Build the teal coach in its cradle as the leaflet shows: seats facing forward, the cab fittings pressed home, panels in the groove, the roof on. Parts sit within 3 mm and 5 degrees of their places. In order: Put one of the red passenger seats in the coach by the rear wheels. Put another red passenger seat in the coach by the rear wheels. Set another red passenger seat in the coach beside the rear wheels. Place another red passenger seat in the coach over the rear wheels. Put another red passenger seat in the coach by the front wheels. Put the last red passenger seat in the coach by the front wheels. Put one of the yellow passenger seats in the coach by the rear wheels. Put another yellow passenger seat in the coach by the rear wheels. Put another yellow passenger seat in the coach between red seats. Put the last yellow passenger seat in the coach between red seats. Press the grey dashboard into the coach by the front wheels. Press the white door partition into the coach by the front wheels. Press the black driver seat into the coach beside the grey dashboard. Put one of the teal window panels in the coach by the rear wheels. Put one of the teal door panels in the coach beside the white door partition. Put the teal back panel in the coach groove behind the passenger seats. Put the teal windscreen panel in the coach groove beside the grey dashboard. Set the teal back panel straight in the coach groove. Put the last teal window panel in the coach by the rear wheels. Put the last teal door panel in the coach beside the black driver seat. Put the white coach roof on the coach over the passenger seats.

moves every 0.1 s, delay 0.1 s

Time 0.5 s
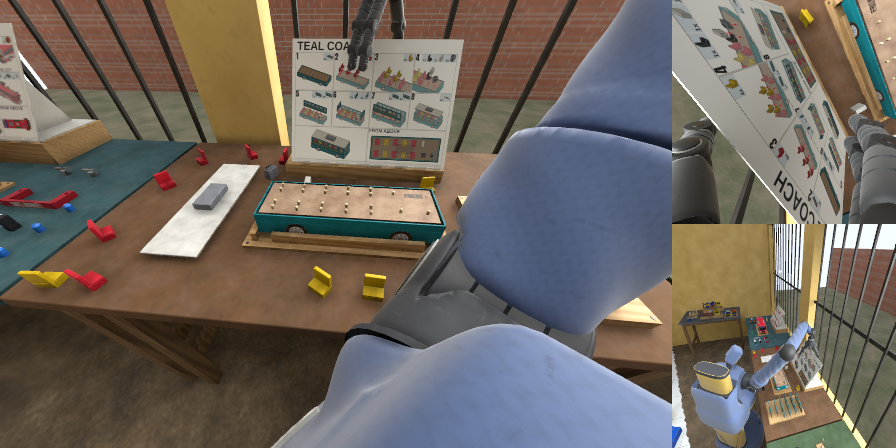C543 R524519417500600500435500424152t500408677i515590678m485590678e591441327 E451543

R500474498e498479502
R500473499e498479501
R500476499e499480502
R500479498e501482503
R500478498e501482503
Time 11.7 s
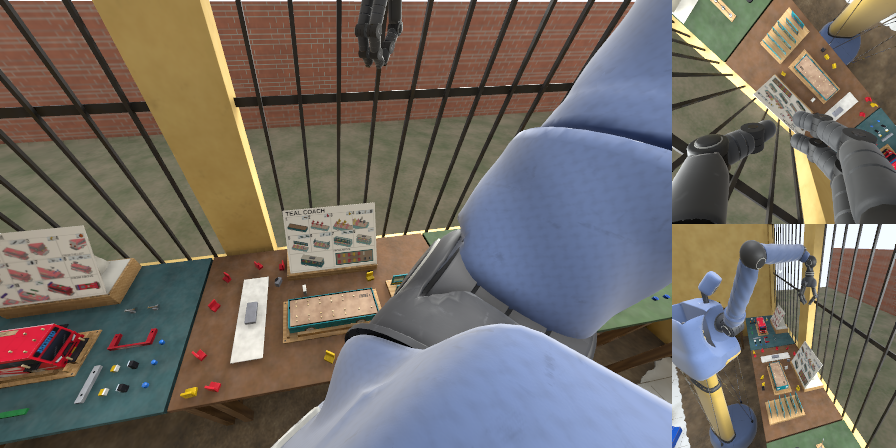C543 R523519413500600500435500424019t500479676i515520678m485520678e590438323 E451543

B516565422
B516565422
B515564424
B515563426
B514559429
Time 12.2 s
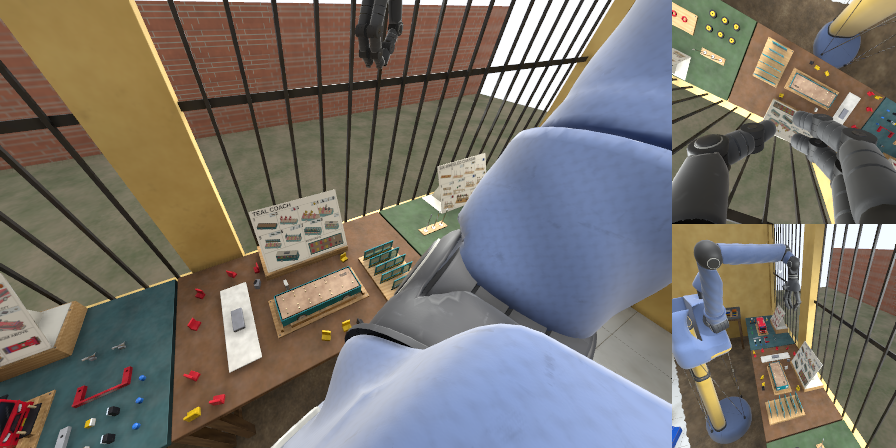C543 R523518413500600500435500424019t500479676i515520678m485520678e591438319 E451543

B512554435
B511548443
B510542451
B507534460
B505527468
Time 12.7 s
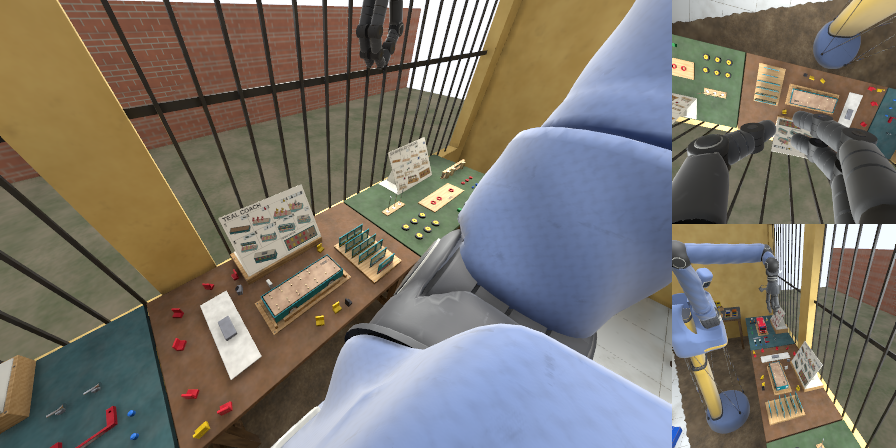C543 R524518414500600500435500424019t500479676i515520678m485520678e592439325 E451543

B504518479
B502509489
hold
hold
hold
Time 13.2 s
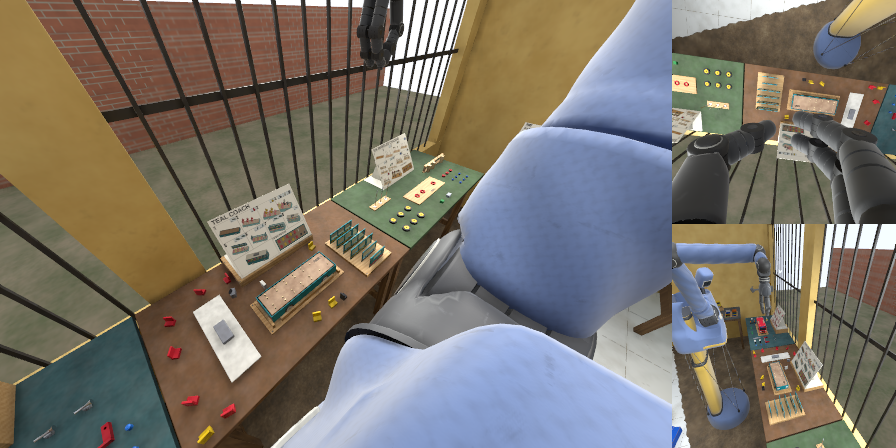C543 R524519414500600500435500424019t500479676i515520678m485520678e592439324 E451543

hold
hold
hold
hold
hold
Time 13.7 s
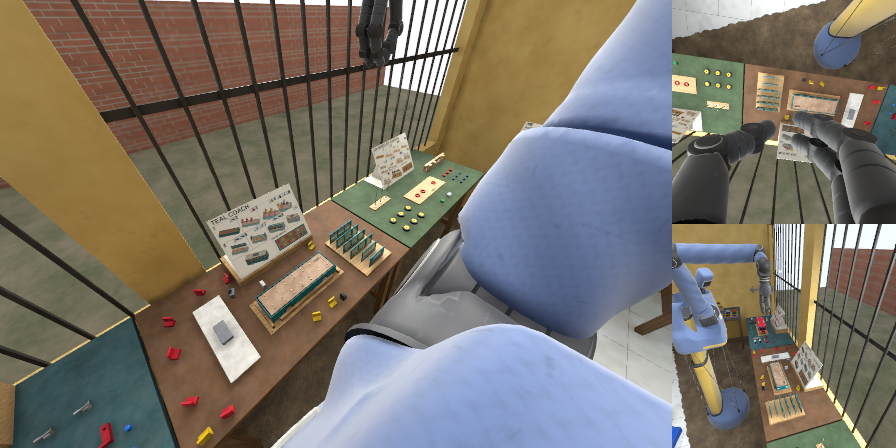C543 R523519413500600500435500424019t500479676i515520678m485520678e591438323 E451543

hold
E510507
R500498497 E535522
E563540
E579550
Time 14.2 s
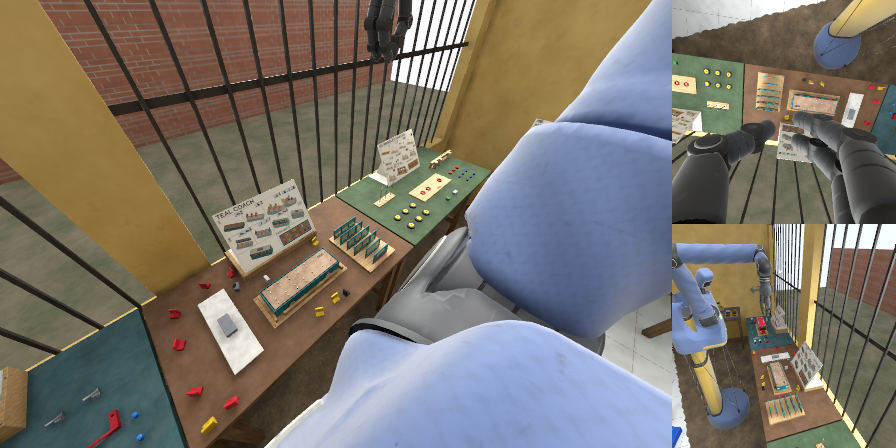C545 R532518412500600500431500428019t500479676i515520678m485520678e595438319 E453544

E573547
E548530
hold
hold
hold
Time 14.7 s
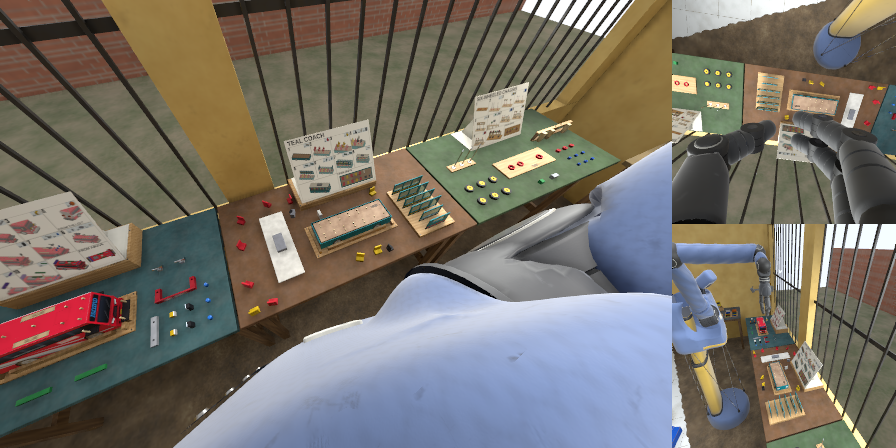C557 R589514394500600500412500453019t500479676i515520678m485520678e619433285 E472556

hold
hold
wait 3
R500500497
R501501497
R502502497500500501500
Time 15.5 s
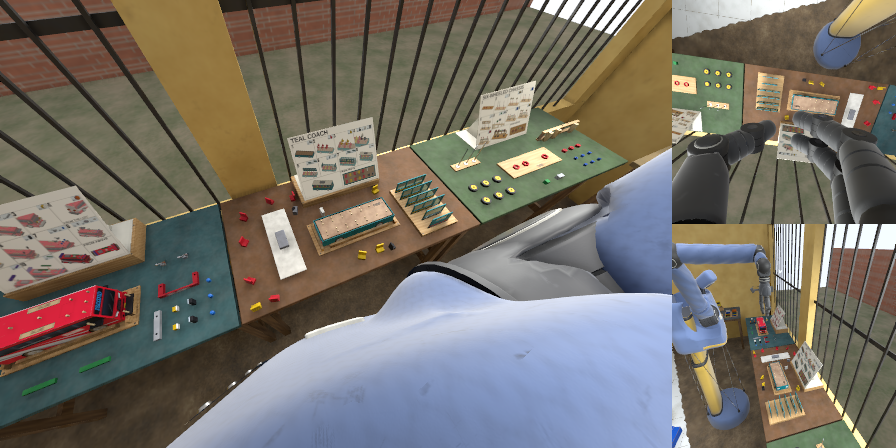C557 R591514393500600500411500454019t500479676i515520678m485520678e620433284 E473557

R503503496
R504504496500501501500
R505505496499501501500
R505507495499500501500
R505508495500500502500
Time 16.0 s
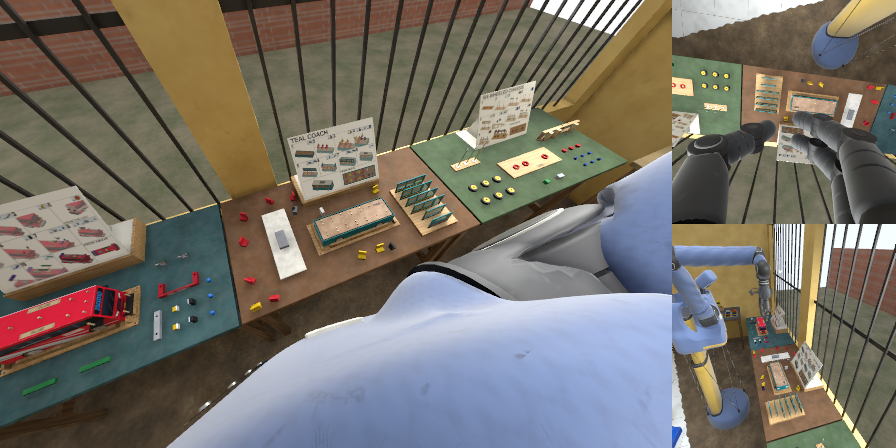C557 R594517392498600499411498455019t500479676i515520678m485520678e623436284 E473557

R506509495500500502500
R508511494499500502500
R508513494499501502500
R507513495499501502500
R507515494499500503500
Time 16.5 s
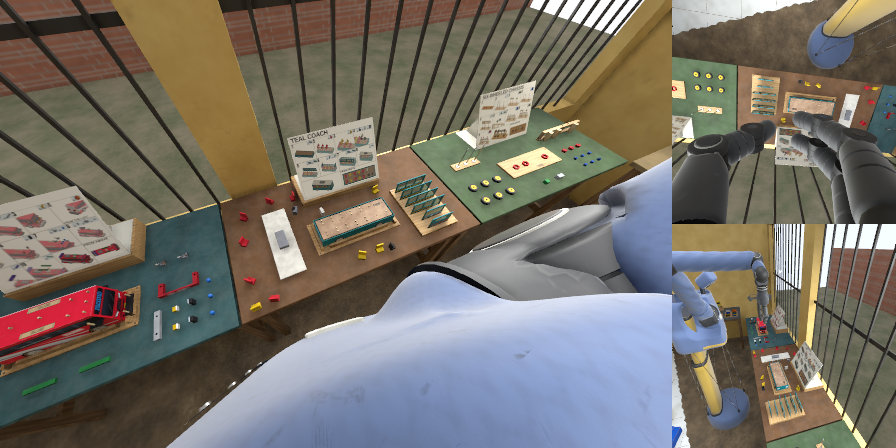C557 R598524390494600497411493456019t500479676i515520678m485520678e631441283 E473557

R506516493499500503500
R506517493499500503500
R506519493499500503500
R505521493498500503500
R504522493498499504500
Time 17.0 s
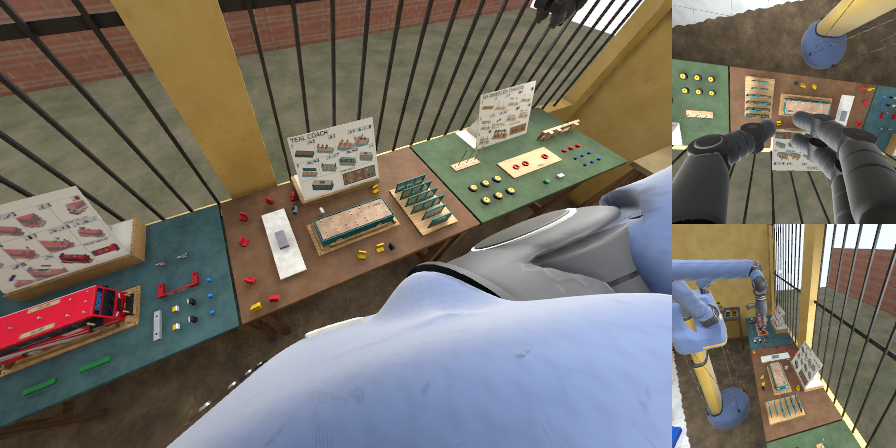C557 R601535387488599495411487456019t500479676i515520678m485520678e640449282 E473557

R504523493499499504500e522524504
R503524493499499504500e523526505
R501525492498499504500e521525506
R498526492498499504500e520526506
R497527492498499504500e520527506
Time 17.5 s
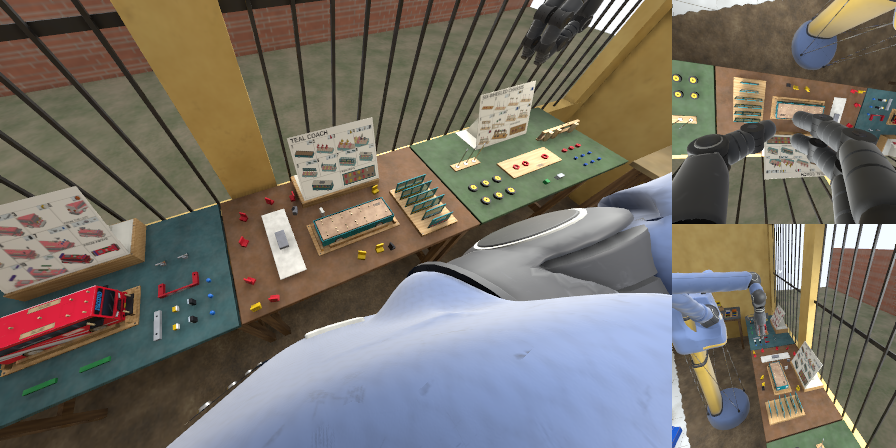C557 R603549384480598491413478455019t500479676i515520678m485520678e651461284 E473557

R495527492498498504500e519528507
R493528492498498505500e518529508
R491530492498498505500e518531509
R489530492498497505500e517532510
R487530492498497505500e517534511
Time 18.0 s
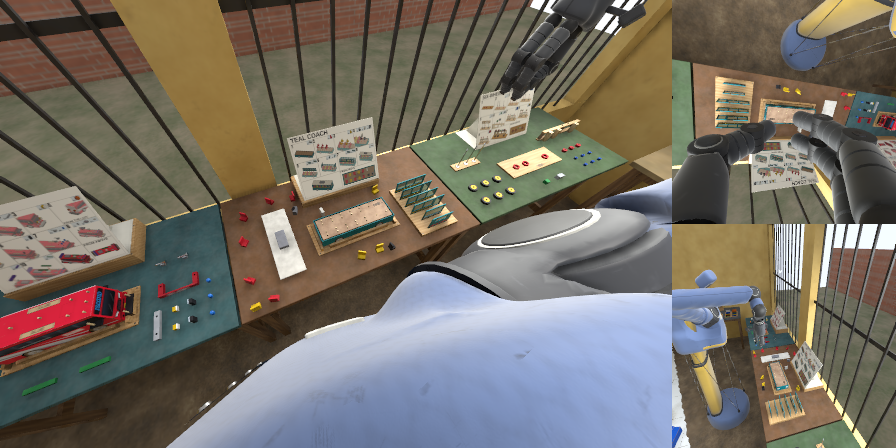C557 R599566381472595487418469453019t500479676i515520678m485520678e662477287 E473557

R485529493498497505500e515533512
R483530493498497505500e514534513
R481530493498497504500e513535514
R479529493498496504500e511534515
R478530494498496505500e509535517
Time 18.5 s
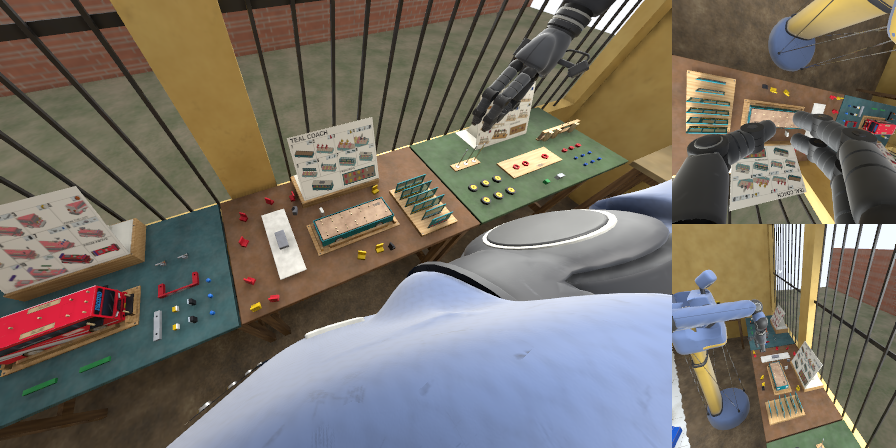C557 R590583378464591481424459450019t500479676i515520678m485520678e670496293 E473557

R477530495498496505500e507535518
R476530495498497504500e505535519
R475530496499497503500e504535519
R474529497499497503500e501533521
R472529497498497503500e500532522
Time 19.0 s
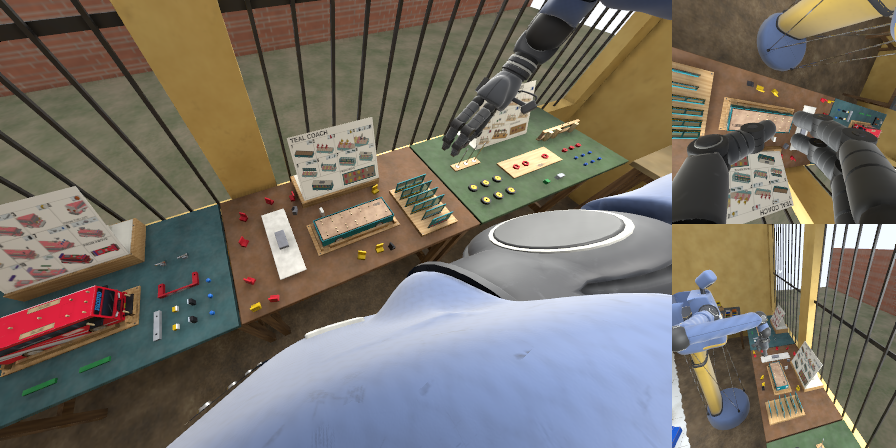C557 R577601376458587475431452446019t500479676i515520678m485520678e674516304 E473557

R471529497498497503500e498533523
R470529497499496503500e495532524
R469528497499496502500e494531525
R468527496499497502500e492531524
R466526495499497502500e490528524
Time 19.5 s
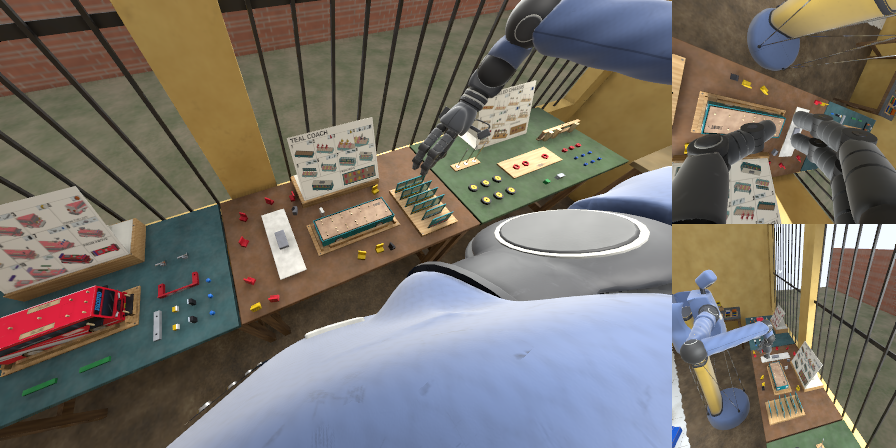C557 R561618375456584468437446444019t500479676i515520678m485520678e672535318 E473557

R465524494499496501500e488527527
R464524494500495501500
R463523494500495501500
R463521492499496501500e484525525
R461520490500495501500e482520525
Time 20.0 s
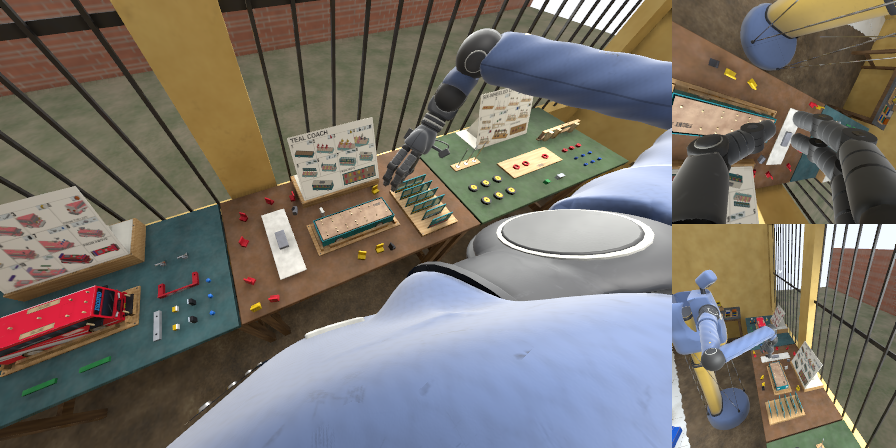C557 R543631373457582463443444440019t500479676i515520678m485520678e664552334 E473557

R461518490501495501500
R461517489501495501500
R461516487501494500500e476519527
R462514487501494500500e475514527
R462513487501494500500e474513526
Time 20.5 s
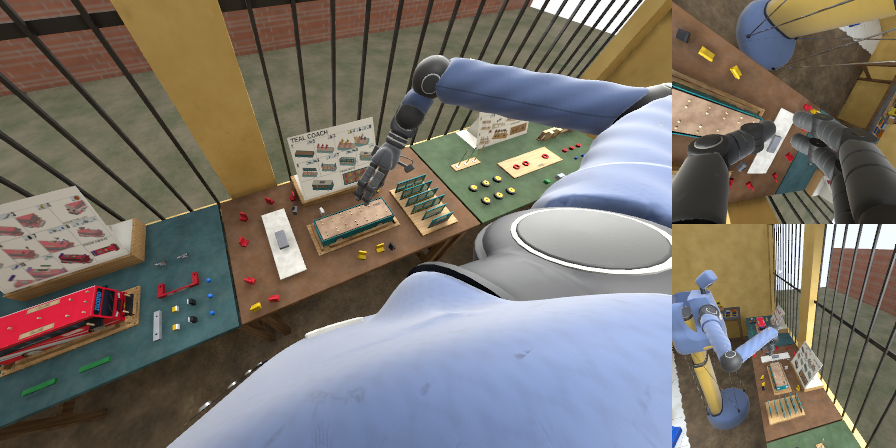C557 R522642367460582459450443434019t500479676i515520678m485520678e651565350 E473557

R463513486501494500500e473514525
R463512485502494500500e472513524
R464510484502494500500e472510523
R465509483502494499500e471507523
R466509483503494499500e469506523
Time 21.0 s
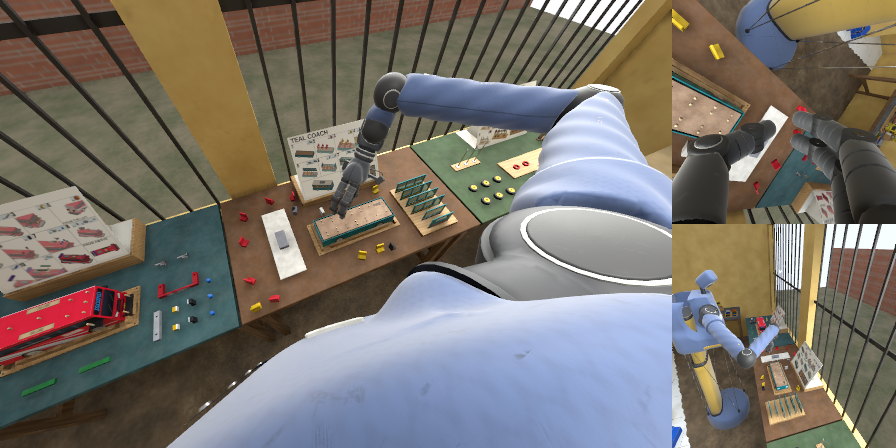C557 R500650359466583456459445427019t500479676i515520678m485520678e635572366 E473557

R467508483503493499500e469504522
R470507483503494499500e469504520
R472507483503494499500e468503519
R473507483504494499500e468501518
R474506483504494499500e469498517
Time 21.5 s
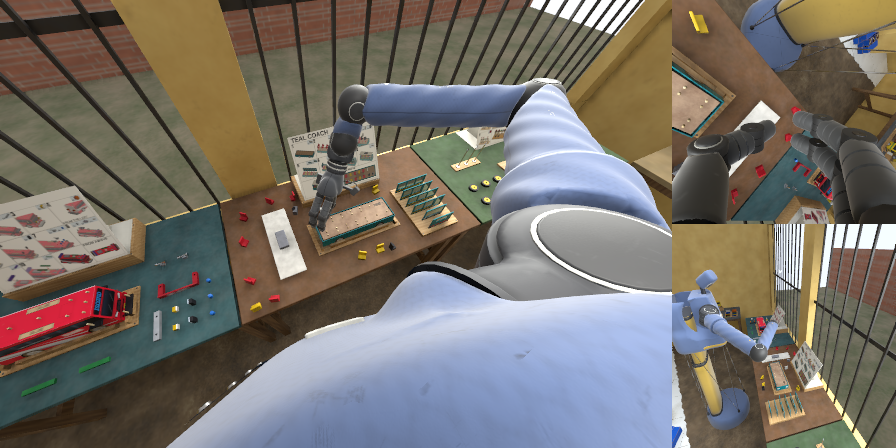C557 R483656351473586457468450420019t500479676i515520678m485520678e615575379 E473557

R476505483504493499500e469498516
R477505483504494499500e468497515
R478504483504494499500e466493515
R480505484505494498500e467493514
R482505485505494499500e467493512
